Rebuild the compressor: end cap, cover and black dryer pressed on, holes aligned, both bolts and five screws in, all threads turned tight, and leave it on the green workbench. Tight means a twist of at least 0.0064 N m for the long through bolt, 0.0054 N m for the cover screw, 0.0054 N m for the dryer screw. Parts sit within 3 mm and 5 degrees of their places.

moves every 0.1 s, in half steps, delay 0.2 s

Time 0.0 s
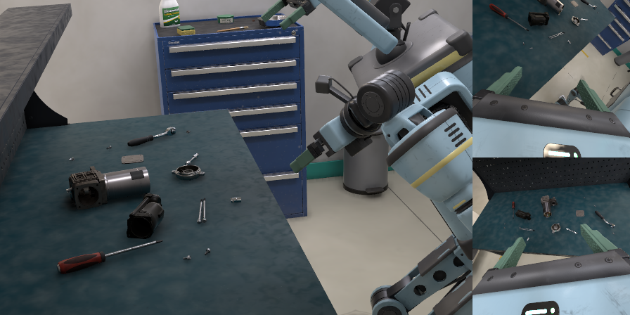C521 R521579712422554469460496592110e607597773 L533615545454565560570485570110e606634485

hold
R500496500 L500496500
R502486501e505484499 L500486500e490496501
R503472499e510468499 L502472501e485488502
R503460499e513456498 L502462501e487476502
R501452498500500500500e515446495 L501454498500500500500e487466499
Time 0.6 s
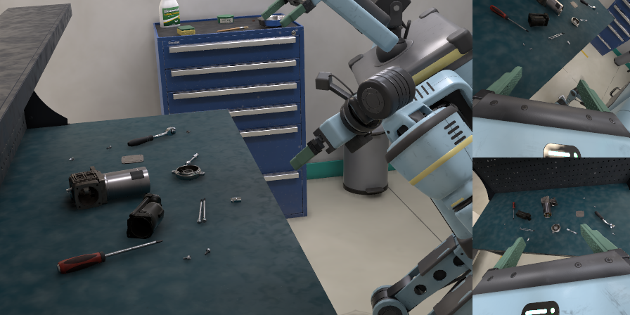C521 R521575712422554469460496592110e608593773 L534612545454565560570485570110e604633485

R500450500e516444493 L501450498499500502500e485464498
R502454501e515450495 L500454500e487464499
R502460501501500503500e513456498 L500460500e493468500
R500458500e513452498 L500458500e496464502
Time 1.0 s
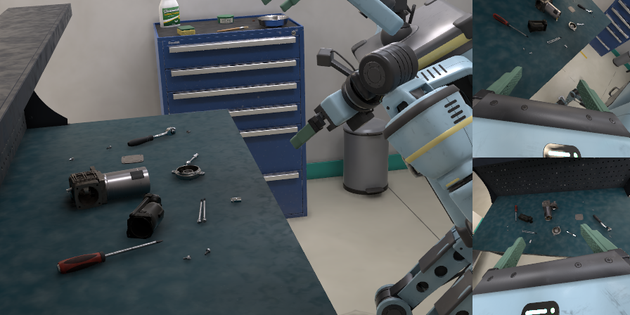C521 R522565712422554469460496592110e611581772 L534601545453565560570486570110e601625485

R503456499e514448497 L500456500e499462502
R503456499e516444496 L500456500e499458502
R502452501e516442496 L500454500e499458502
R500454500e516440496 L502454501502500501500e499458502
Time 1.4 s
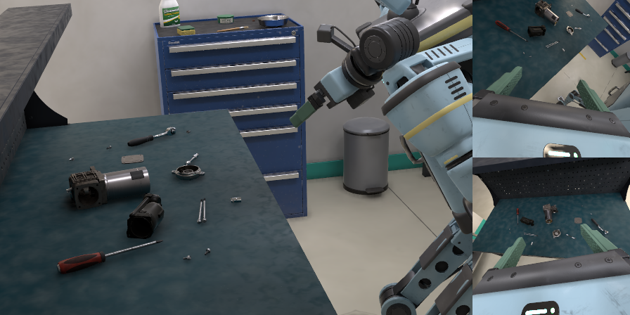C521 R522556712421553469460495592110e613572771 L534593545453565560570485570110e600618485

R500456500e519442495 L502456501e502460501
R500464500e518448497 L501464498e503464502
R500464500e519446495 L498464499e502462501
R499468502e520444493 L497466501e501462503
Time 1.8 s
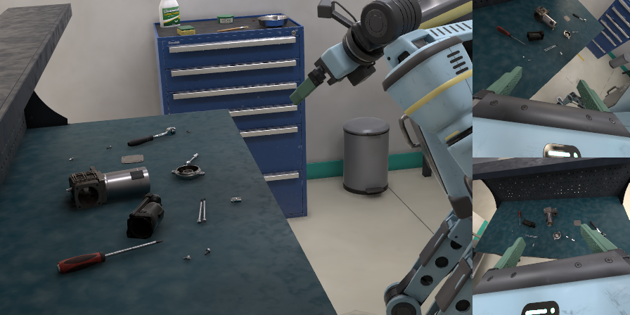C521 R522545712421553469460495592110e618556770 L534582545453564561570485570110e600607485

R497476501e519446495 L498474499498500499500e502468504
R496488500499500497500e516452496 L498486499499500497500e506480506
R493502500e508472498 L497500501e501494505
Le495504504
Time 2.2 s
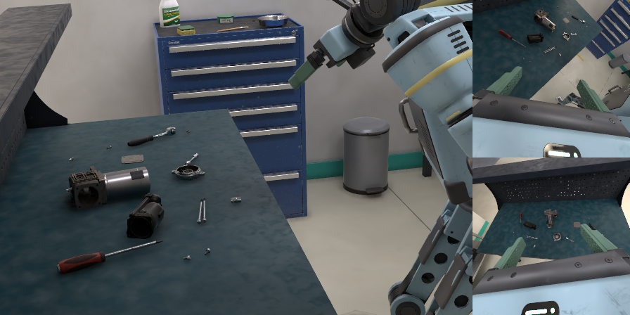C521 R522540712422554469460496592110e622544769 L534576545454565560570485570110e601600486

hold
hold
hold
R500498500
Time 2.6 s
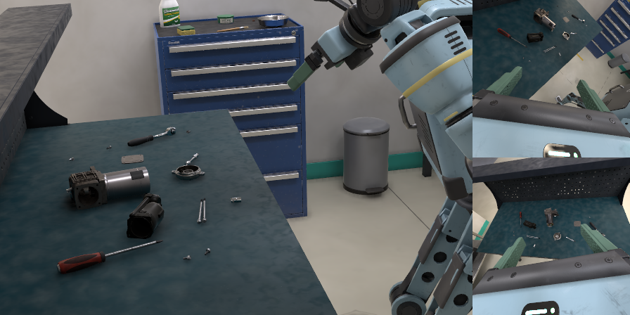C521 R521541712422555469460496592110e622543769 L533577545454565561570484570110e600601487

R498502503
R497512510499502497500
R493524519497506493500
R490538529495508492500
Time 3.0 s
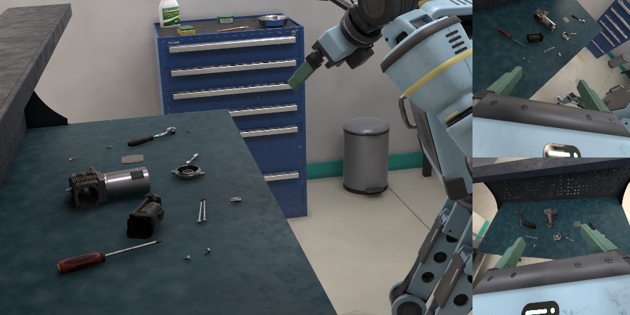C521 R521542713422555469461497592110e622544769 L534577545454565560570484570110e600601487

R487552534495508492500
R483566536493510489500
R480580537493512484500
R479594532494510483500e473566514
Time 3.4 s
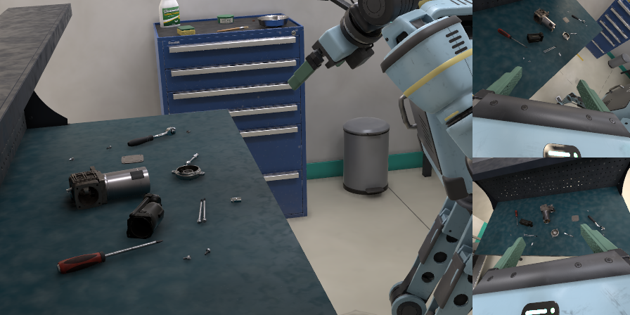C521 R518551719424558471466502594110e620550771 L534577545454565561570485570110e600601487

R478606522494510483500e462580512
R478616510493508480500e460582509 Le500498500
R480622495494506478500e453580500
R480628479497506477500e449584495
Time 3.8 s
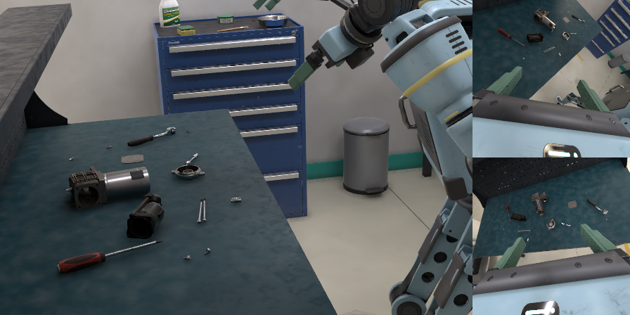C521 R513576726431568473475513596110e612570775 L534577545454565560570485570110e600601487

R483626462500502477500e442584488
R486618445502498480500e438580479
R489616428504496481500e433580472
R493604419508494484500e430572465
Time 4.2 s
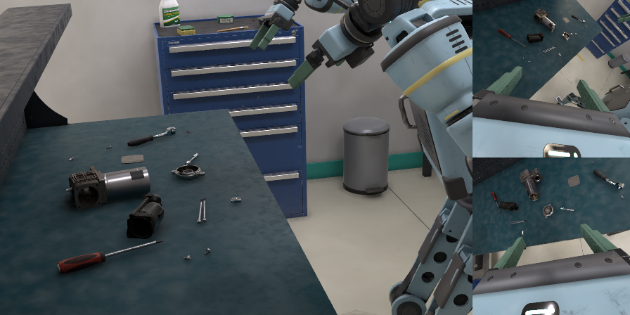C521 R509601720442577473479518596110e603584774 L534577545454565560570485570110e600601487

R498596410509492485500e429566460
R501580405509492489500e432558455
R504566404511490493500e434550451
R509556407512488496500e439542450
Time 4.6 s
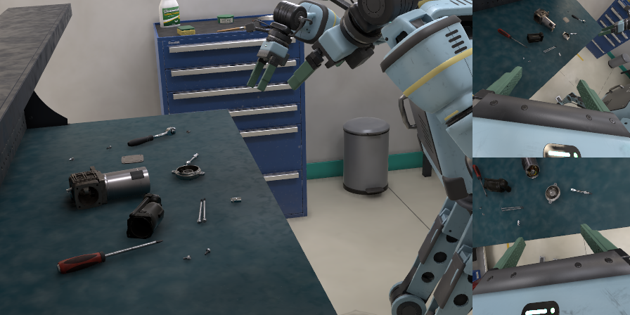C521 R507624702453585475477515596110e588600767 L534577545454565560570485570110e600601487

R511546411510488499500e444534450
R511536418509490501500e450528451
R513526428511490502500e455522454
R512518437510490503500e464516460
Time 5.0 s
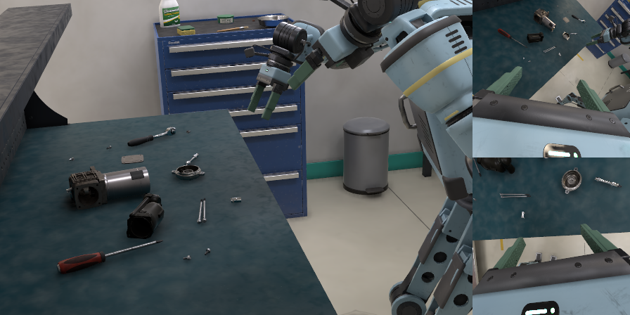C521 R509637680458588479469507595110e571611753 L534577545454565560570485570110e600601487

R512516449507492504500e471512466
R509510461505494503500e478508475
R506506474503496502500e485506482
R504502486e493502491
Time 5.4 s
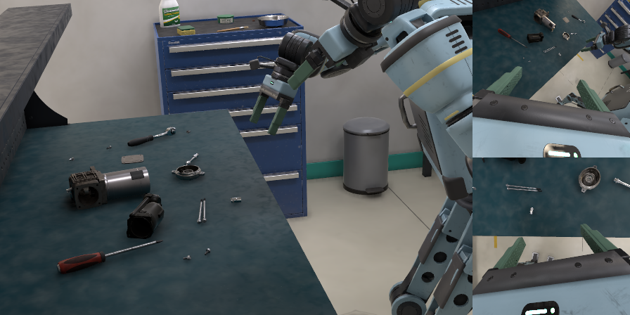C521 R511640668457588482463501593110e564614745 L534577545454565560570485570110e600601487

hold
hold
R500502500500500500490 L495506501501500503460
R500514500 L475536515514500520460
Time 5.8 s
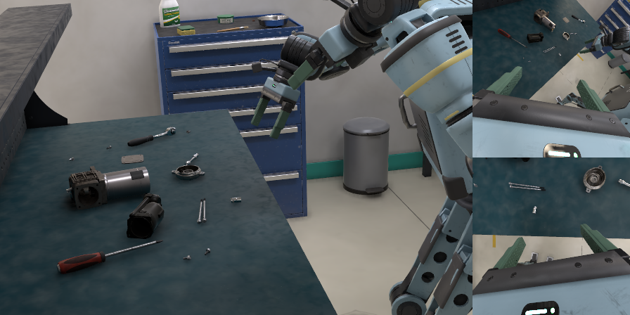C521 R511641666457588482462500593110e563614744 L534577545454565560570485570110e601601487

R500524500 L455568529525500536460
R499518502 L454586531527500537460
L462592524523500535460
L467596520519500530461
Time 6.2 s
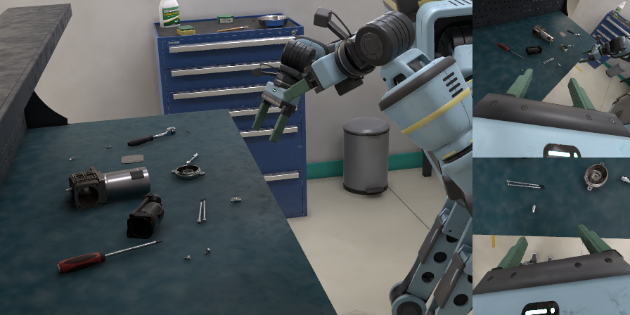C521 R511644666457588482462500593100e564616744 L526589550443545569573489568057e604624499

L471600518518500525500
R500500500500498500500 L475602515514498523500
L477602514513498522500
L477602514512498519500
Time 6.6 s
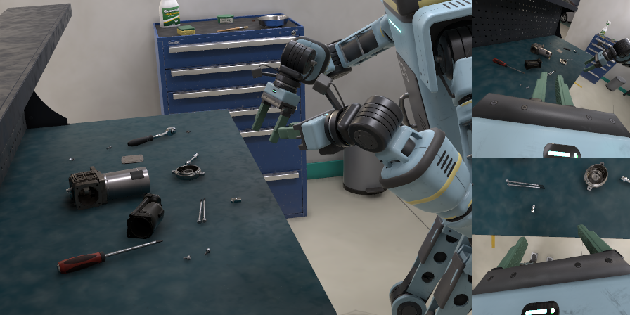C521 R511644666457588482462500592100e564616744 L520611555436522573574494567018e616646523

L478602513512498519500
L482602510510498518500
L485596510509498517500
L491558507506498510500
